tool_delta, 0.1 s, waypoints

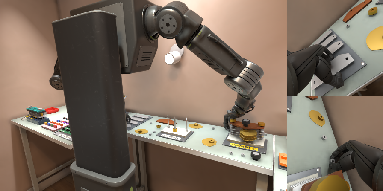R 442 411 898, 0 100 0, -15 0 99, 8, tips 13 28 104, 20 49 106, 5 49 105, -9 34 55, -18 33 49. L -150 417 1073, 6 100 -5, -62 0 -79, 27, tips 13 -12 91, 13 -67 92, 5 -37 61, -8 -34 55, -18 -33 49. Base. Camera 425, -2 20 98, 100 8 0

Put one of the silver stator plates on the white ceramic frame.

R500500499500500500492t501507498i499496498m500496498r500500497l501500497 L502500501500500500492t501495499i500505499m500500502r500501501l500500501 B500500500
